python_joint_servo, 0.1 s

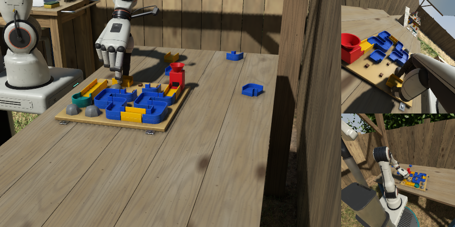R joints -25 -3 132 -60 84 107, 418 23 41, 0 0 -100, 4 -100 0, 19, tips 21 39 176, 21 95 178, 9 64 90, -14 60 80, -31 59 72. Torso joints 388. Base. Camera 971 -1283 545, -26 87 -42, 96 28 -1
arm.servo_j([-0.438, -0.045, 2.307, -1.051, 1.461, 1.872])
arm.gripper.move(0.019)
arm.move_thumb(0.021, 0.039, 0.176)
arm.move_index(0.021, 0.095, 0.178)
arm.move_middle(0.009, 0.064, 0.090)
arm.move_ring(-0.014, 0.060, 0.080)
arm.move_little(-0.031, 0.059, 0.072)
torso.move(0.388)
base.move(0.000, 0.000, 0.000)

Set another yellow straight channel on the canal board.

arm.servo_j([-0.439, -0.044, 2.307, -1.050, 1.458, 1.874])
arm.gripper.move(0.021)
arm.move_thumb(0.021, 0.037, 0.176)
arm.move_index(0.021, 0.097, 0.178)
